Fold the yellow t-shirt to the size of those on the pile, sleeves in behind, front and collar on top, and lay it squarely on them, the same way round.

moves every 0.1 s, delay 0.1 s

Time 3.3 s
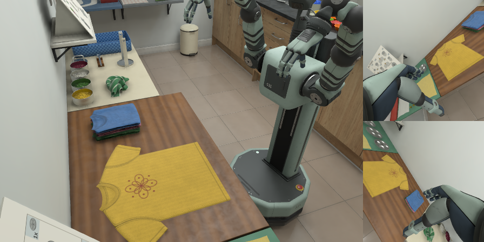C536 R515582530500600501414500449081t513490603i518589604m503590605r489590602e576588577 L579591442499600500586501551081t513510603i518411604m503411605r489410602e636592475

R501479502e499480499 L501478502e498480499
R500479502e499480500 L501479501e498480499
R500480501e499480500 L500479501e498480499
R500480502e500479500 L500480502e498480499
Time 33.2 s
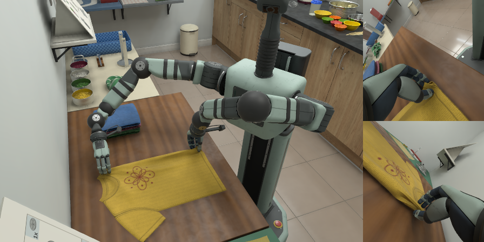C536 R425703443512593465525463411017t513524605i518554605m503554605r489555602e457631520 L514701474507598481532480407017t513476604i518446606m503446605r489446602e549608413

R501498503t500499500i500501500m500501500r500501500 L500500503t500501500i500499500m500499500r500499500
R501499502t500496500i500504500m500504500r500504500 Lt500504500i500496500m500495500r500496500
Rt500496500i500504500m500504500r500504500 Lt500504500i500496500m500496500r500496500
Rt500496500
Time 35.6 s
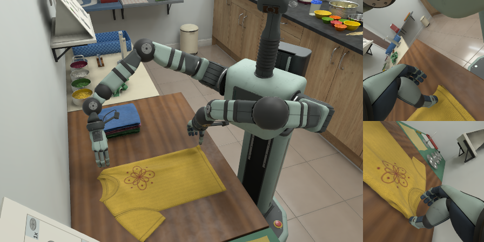C536 R426688444500600499529499404049t512509604i518571605m503570605r489571602e464607510 L514687475500600500532500405049t513491604i518429606m503430605r489429602e557605402

Lt500501500
R501499500
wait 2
R503498498 L502499498
R504498495 L503499495
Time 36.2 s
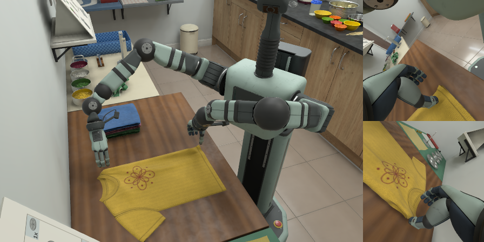C536 R425688444500600500529500404050t512508604i518571605m503570605r489571602e464607509 L514687475501600500532500405050t512492604i518429606m503430605r489429602e558605401

R505498491 L504499491e505503492
R507499487500499500500 L506499487
R508499482 L507499482
R510499479 L508499479
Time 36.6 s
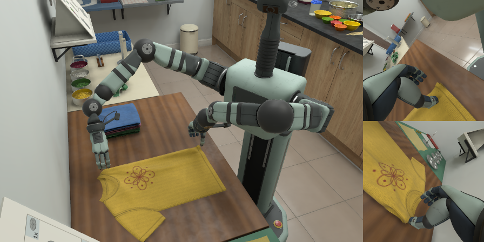C536 R428688438500600500530500405050t512508604i518571605m503570605r489571602e464607506 L516687469500600500533500405050t512492604i518429606m503430605r489429602e562606397

R511498476 L510500476
R512499475500499501500 L511500475
R512500474 L511501474
R512501473 L510502473
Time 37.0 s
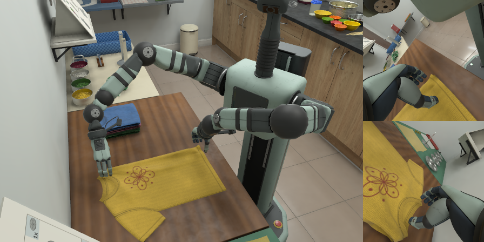C536 R431688429500600500531500405050t512508604i518571605m503570605r489571602e465608499 L519687460500600500532500405050t512492604i518429606m503430605r489429602e569605390

R512503474 L510503474
R512504476500499500500 L510504475
R510505478 L509505477e515506487
R510506479 L508507480
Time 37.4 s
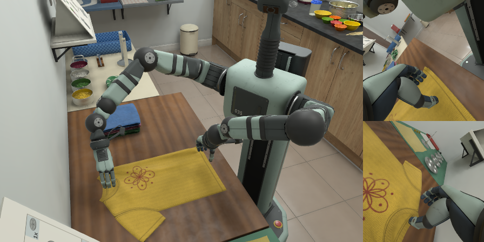C536 R436690418500600500531500405050t512508604i518571605m503570605r489571602e466610491 L523689448500600500532500405050t512492604i518429606m503430605r489429602e577606385

R509508482499499500500 L507509482
R508509485 L507509485
R506510488500499500500 L505510488
R505511490 L505511490
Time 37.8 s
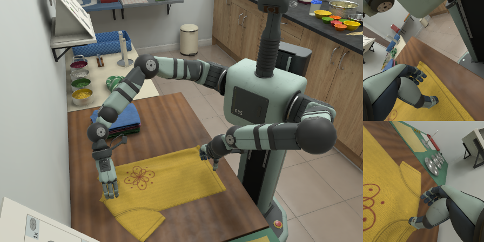C536 R439694409500600500533500405050t512508604i518571605m503570605r489571602e467615485 L526693440500600500532500405050t512492604i518429606m503430605r489429602e580608382

R505512493 L504512492
R504512495500499500500 L503512494
R503511496 L502512496
R503511498 L502511497
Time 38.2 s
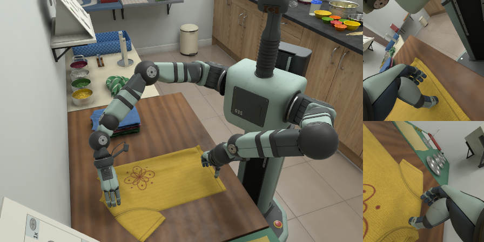C536 R440699407500600500534500406050t512508604i518571605m503570605r489571602e467619482 L527698437500600500533500405050t512492604i518429606m503430605r489429602e581611380

R503510499 L502510498
R502510499 L501509500500500501500
R501508499500499501500 L501508500
R501506500 L501507500
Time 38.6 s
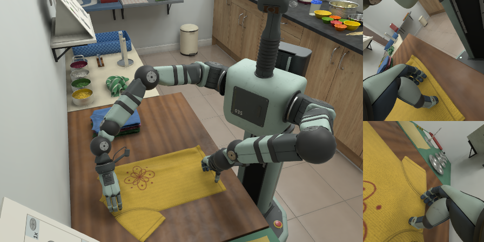C536 R441704406500600500534500406050t512508604i518571605m503570605r489571602e467622480 L527702437500600500532500405050t512492604i518429606m503430605r489429602e580614380

R501504501 L501505500
R501502501
L501503500
Rm501501500
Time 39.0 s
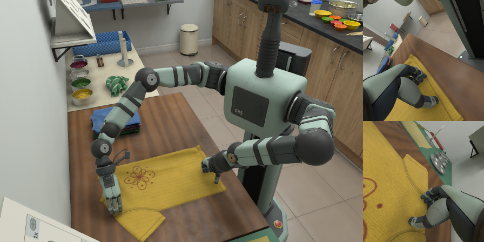C536 R441705406499600500535500406050t513508604i518571605m503570605r489571602e467623480 L527704437499600500532501405050t512492604i518430606m503430605r489429602e579614380

hold
Li499500499m500499500
Rt500502500i500499500m500499500r500499500 Lt500498500i499501499m500501500r500501500
Rt500505500i500497500r500495500 Lt500495500i500502500r500504500
Rt501514499i500493500m500496500r500494500 Lt501486499i500507500m500504500r500506500
Rt501522496i499488499m500494499 Lt501478497i500511499m500506499
Rt502524495i499486498m500492499r500495500 L501503501t502475495i500513498m500508499r500504500
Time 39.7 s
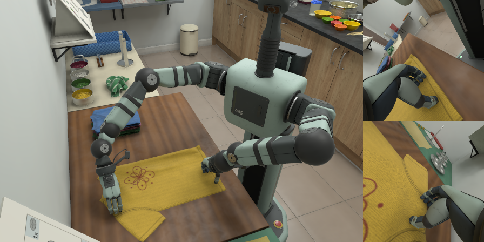C536 R441705406499600500535500406041t513515604i518567605m504568605r489567602e467623480 L527704437499600500532500405042t513487604i518433605m503432605r489434602e579614380

R500501502t501517496i500488498m500492499r500494500 Lt502479495i500513498m500509499r500505500
R500501503t500506499i500493499m500494500r500493500 L501502501t501491498i500508499r500506500
Rt499497501i500499500m500498500r500496500 Lt500501501i500502501m500502501r500503500
R501500502500500500500t499490503i500503501m500500501r500499500 L501501501t499511503i500497501
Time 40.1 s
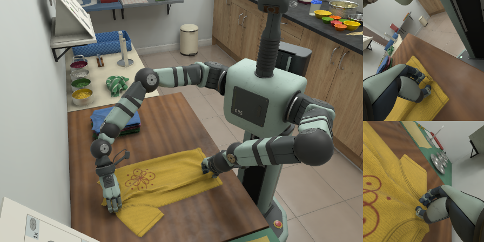C536 R441705406500600500535500406011t514534600i517555604m504559604r489560602e467623480 L527704437499600500532501405009t514465600i517445603m503441603r489440602e579615380

R501500502t499484503i500507501m500503501r500503500 Lt499517504i500493502m500496502r500497500
R501500502t499486503i500507501m500503501r500504500 L501501501t499515503
Rt499488502i500507501m500503501 Lt499512502i500492501m500495501
Rt500491501i500505501m500503501 Lt499509501i500493501m500496501
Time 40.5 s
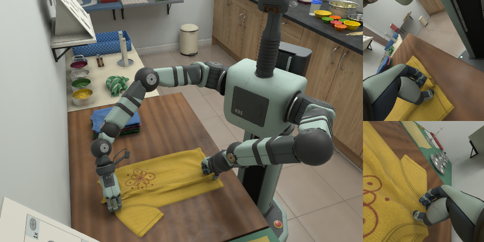C536 R441705407500600500535500406029t513520604i517561605m504561605r489562602e467623481 L527704437499600500532501405027t513480604i517441605m503439605r489438602e579615380

Rt500497501i500502501m500500501r500498500 Lt499505501i500497501m500499501r500502500
Rt500503500i501500500r500496500 Lt500497500i500501500r500503500
R500501502t501514498i500494499m500497499r500495500 L501503501t501486498i500508499m500503500r500506500
Rt502523494i500489498m500494498 Lt502476494i500513497m500506498
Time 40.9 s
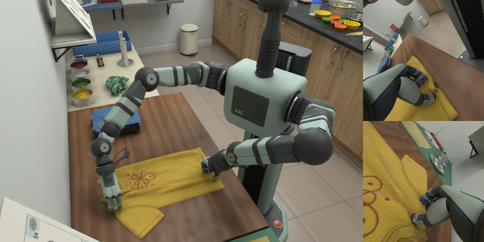C536 R441705407499600500535500406033t513517604i518563605m504562606r489560602e467623481 L527704438499600500532501405032t512483604i517438605m503438605r489439602e579615380

Rt502523493i499488497m500493498r500497500 Lt502476493i500513497m500506498
Ri500490498m500494499r500497500 Lt501486496m500505499r500503500
Rt500504499i500495499r500496500 Lt500498500i500503500r500504500
Rt500501501m500497500r500496500 L501501501t500502502i500502500m500501501r500504500
